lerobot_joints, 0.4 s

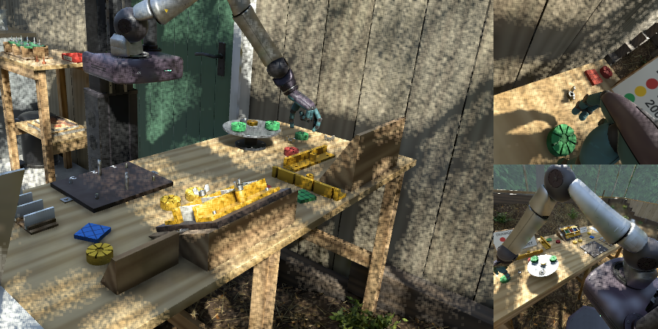R joints -36 62 17 82 84 -20 -82, 504 450 48, 0 0 -100, 86 51 0, 68, tips 15 6 124, 24 90 126, 6 88 125, -10 40 66, -22 39 59. Torso joints 752. Base. Camera 1491 -846 501, -65 67 -36, 70 72 7
{"j1.pos": -35.9, "j2.pos": 62.4, "j3.pos": 16.7, "j4.pos": 82.1, "j5.pos": 84.2, "j6.pos": -20.0, "j7.pos": -82.4, "grip.pos": 71, "thumb_x.pos": 14.9, "thumb_y.pos": 6.1, "thumb_z.pos": 124.2, "index_x.pos": 23.8, "index_y.pos": 89.9, "index_z.pos": 125.7, "middle_x.pos": 6.4, "middle_y.pos": 88.3, "middle_z.pos": 125.2, "ring_x.pos": -10.0, "ring_y.pos": 40.4, "ring_z.pos": 66.3, "little_x.pos": -21.6, "little_y.pos": 38.9, "little_z.pos": 59.3, "t1.pos": 751.6, "forward.pos": 0.0, "left.pos": 0.0, "turn_left.pos": 0.0}

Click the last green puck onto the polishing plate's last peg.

{"j1.pos": -36.8, "j2.pos": 66.2, "j3.pos": 15.6, "j4.pos": 80.5, "j5.pos": 77.3, "j6.pos": -19.5, "j7.pos": -75.3, "grip.pos": 56, "thumb_x.pos": 14.9, "thumb_y.pos": 13.7, "thumb_z.pos": 124.3, "index_x.pos": 23.9, "index_y.pos": 84.3, "index_z.pos": 125.7, "middle_x.pos": 6.4, "middle_y.pos": 79.8, "middle_z.pos": 125.2, "ring_x.pos": -10.0, "ring_y.pos": 40.4, "ring_z.pos": 66.3, "little_x.pos": -21.5, "little_y.pos": 39.0, "little_z.pos": 59.4, "t1.pos": 751.7, "forward.pos": 0.0, "left.pos": -0.1, "turn_left.pos": 0.0}
